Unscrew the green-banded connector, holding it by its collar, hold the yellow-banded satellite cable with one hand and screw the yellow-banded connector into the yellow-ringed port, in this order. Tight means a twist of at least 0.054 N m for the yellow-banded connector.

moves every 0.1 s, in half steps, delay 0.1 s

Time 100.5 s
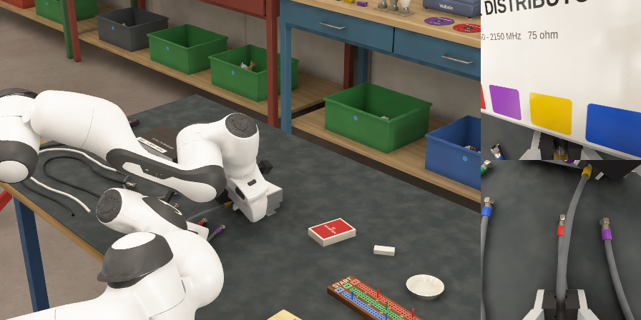C526 R462731645541560568586500449006e463677499 L490731675488588546559544432011e381662625

L500500500
hold
hold
L501502501489500488500
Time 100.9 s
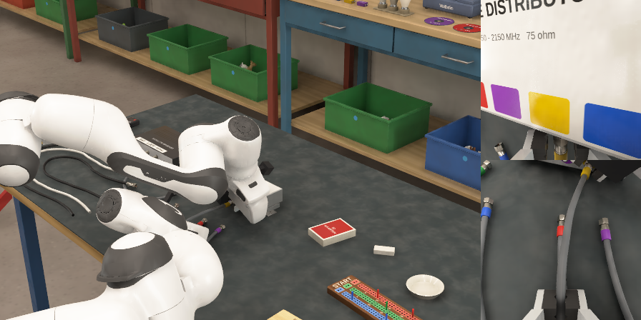C526 R462731645541560568586500449006e463677499 L490731674488588546559544432021e381662625

L501502499470500473500e480440505
L500502500454500461500
L503500497444500454500
L500498500444500451500
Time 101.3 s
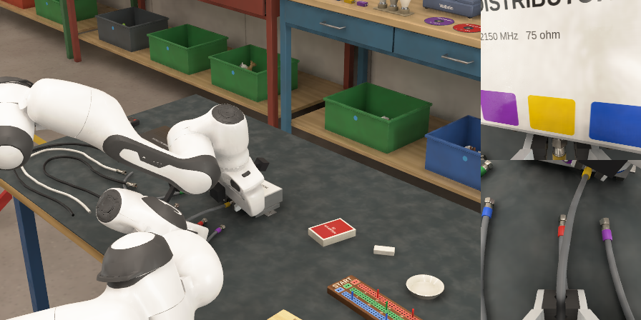C526 R462731645541560568586500448006e463677499 L490732674508597522565512425021e376647630

L501498499450500457500
L501496499460500466500
R501502501 L501496501473498476486
L500498500485498487500
